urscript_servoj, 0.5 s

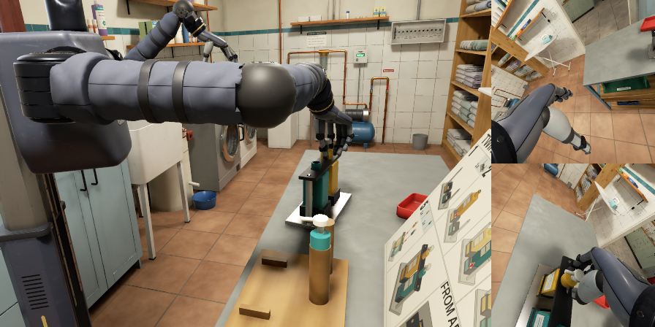R joints 87 28 -90 87 69 -55 31, 624 -32 152, 1 0 -100, 83 57 0, 24, tips 8 26 124, 23 66 126, 4 64 125, -13 57 122, -28 59 109. L joints 0 84 38 115 86 -93 21, 418 446 346, 0 0 -100, -100 0 0, 96, tips 15 12 123, 21 -106 124, 4 -106 125, -13 -107 122, -28 -104 102. Torso joints 734. Base. Camera 250 -839 425, 18 93 -32, 98 -21 -5
servoj([1.5130, 0.4821, -1.5697, 1.5237, 1.1958, -0.9671, 0.5463]) # right
rq_move(190) # right
set_thumb([0.008, 0.026, 0.124]) # right
set_index([0.023, 0.066, 0.126]) # right
set_middle([0.004, 0.064, 0.125]) # right
set_ring([-0.013, 0.057, 0.122]) # right
set_little([-0.028, 0.059, 0.109]) # right
servoj([0.0064, 1.4636, 0.6612, 2.0070, 1.5014, -1.6241, 0.3688]) # left
rq_move(0) # left
set_thumb([0.015, 0.012, 0.123]) # left
set_index([0.021, -0.106, 0.124]) # left
set_middle([0.004, -0.106, 0.125]) # left
set_ring([-0.013, -0.107, 0.122]) # left
set_little([-0.028, -0.104, 0.102]) # left
set_torso([0.734])
set_base([0.000, 0.000, 0.0000])

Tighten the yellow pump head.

servoj([1.5155, 0.4804, -1.5699, 1.5237, 1.1921, -0.9726, 0.5557]) # right
rq_move(125) # right
set_thumb([0.014, 0.014, 0.124]) # right
set_index([0.022, 0.079, 0.125]) # right
set_middle([0.004, 0.078, 0.125]) # right
set_ring([-0.013, 0.075, 0.122]) # right
set_little([-0.028, 0.078, 0.110]) # right
set_base([0.000, 0.000, -0.0004])
